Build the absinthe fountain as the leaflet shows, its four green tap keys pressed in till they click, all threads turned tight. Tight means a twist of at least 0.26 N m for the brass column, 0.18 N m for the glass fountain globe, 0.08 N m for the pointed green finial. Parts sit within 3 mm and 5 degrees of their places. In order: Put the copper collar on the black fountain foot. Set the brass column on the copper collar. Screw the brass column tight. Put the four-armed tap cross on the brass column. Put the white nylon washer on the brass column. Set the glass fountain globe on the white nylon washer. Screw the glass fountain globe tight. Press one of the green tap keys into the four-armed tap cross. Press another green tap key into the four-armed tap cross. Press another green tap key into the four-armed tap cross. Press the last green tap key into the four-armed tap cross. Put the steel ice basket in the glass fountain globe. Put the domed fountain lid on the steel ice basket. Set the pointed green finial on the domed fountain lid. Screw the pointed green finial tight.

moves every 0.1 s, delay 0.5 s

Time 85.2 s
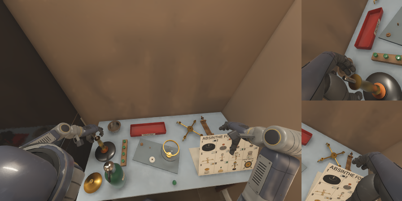C543 R586620311500600500512500599096t515488623i521606624m504606625r487607622l472604602e570630244 L409670342500600500443499418045t515483624i523424625m506424626r490460566l478461560e379582256 E518543

L500499499t500497500i500502500m500503500
Lt500495500i500504500m500505500
Lt500495500i500504500m500505500
Lt500495500i500504500m500505500
Lt500496500i500504500m500505500
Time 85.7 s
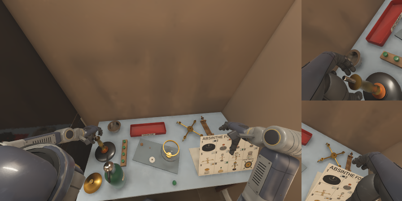C543 R586620311500600500512500599096t515488623i521606624m504606625r487607622l472604602e570630243 L409670342500600500465500406045t515483624i523424625m506424626r490460566l478461560e377566265 E518543

Lt500496500i500504500m500506500
Lt500501500i500504501m500501500
Lt500496499i500501500m500503499
Lt502482495i499507498m500509496r500500498l501500498
Lt503469490i499513496m500515494r500500497
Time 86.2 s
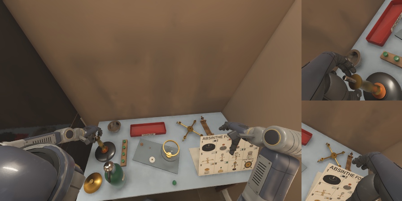C543 R586620311500600500512500599096t515488623i521606624m504606625r487607622l472604602e570630243 L409670342500600500465500406035t515478624i523428625m506429626r490460566l478461560e377567265 E518543

Lt504465487i498516495m499518493l501500497
Lm499518493r500500497
Lt503466487i498517495m499519492r500500497l501500498
Ll501500498
L501500499500501500500r500500497l500500498
L501500499500510500500
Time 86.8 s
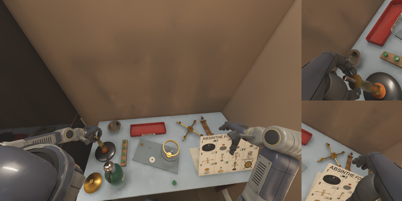C543 R586620311500600500512500599096t515488623i521606624m504606625r487607622l472604602e570630243 L409670342500600500465500406028t515475624i524432625m506432625r490460564l479461558e377567265 E518543

L500500499500522500500r500499497l500500498
L500500498501528499500
L500500498501531499500
L500500499500540500500r500499499l500499499e507519520
L501501499500549500500e507510539
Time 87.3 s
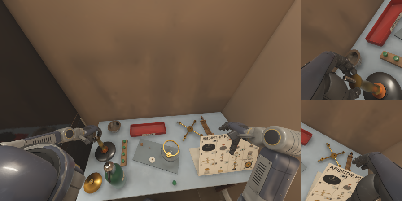C543 R586620311500600500512500599096t515488623i521606624m504606625r487607622l472604602e570630243 L409670342499600499462499408027t515475624i524432625m506433625r490460560l479461554e377567265 E518543

L501500499501553500500
L500500498500554500500r500499499l500499499
L500501498500554500500
L500501498500554500500e521494555
L501500498500553500500
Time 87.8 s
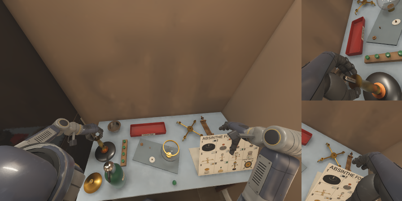C543 R586620311500600500512500599096t515488623i521606624m504606625r487607622l472604602e570630244 L408670342499600499414499449027t515474624i524432625m506433625r490459557l478460552e381586260 E518543

L500500498499553500500
L500501498499554501500e525492538
L500500498500549501500
L500500498500529500500
hold
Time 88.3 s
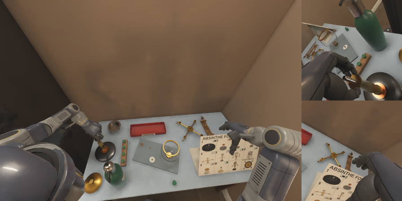C543 R586620311500600500512500599096t515488623i521606624m504606625r487607622l472604602e570630243 L409670342500600501412500547027t515474624i524432625m506433625r490458556l478459551e389586287 E518543

hold
hold
L500500498500500501500t502475492i498512496m500512495
Lt500493499i499503499m500504499
Lt500501500i500499500m500499500
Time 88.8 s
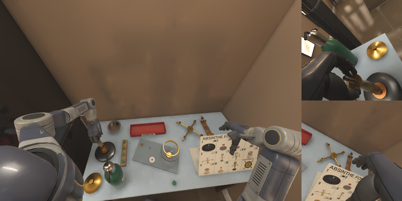C543 R586620311500600500512500599096t515488623i521606624m504606625r487607622l472604602e569630243 L408670342501600500469500595027t515475624i524432625m506433625r490458556l478459551e398583303 E518543

L500500499500496500500t500502500i500498500m500498500
L500500499500477500500t500502500i500497500m500497500
L500500499500457501500t500504500i500496500m500496500e488507482
L500500499500449500500t501507500i500493500m500493500r500502503l501502502
L500499498500447500500t500505500i500495500r500502506l501502505e478507463
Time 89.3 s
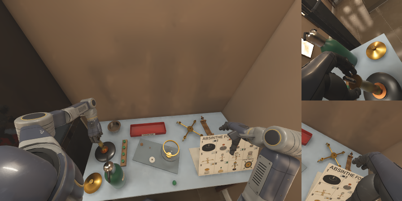C543 R586620311500600500512500599096t515488623i521606624m504606625r487607622l472604602e570630243 L408670342500600500469500595029t515476624i523432625m506432626r490458556l478459551e398582303 E518543

L501499498500447500500t500502500r500501505
L501498499501447500500m501499500r500500503e479506450
L501498499501447500500r500500502l500500502
L501499498500447500500r500500502e488504446
L501499499501447500500r500500502l500500502
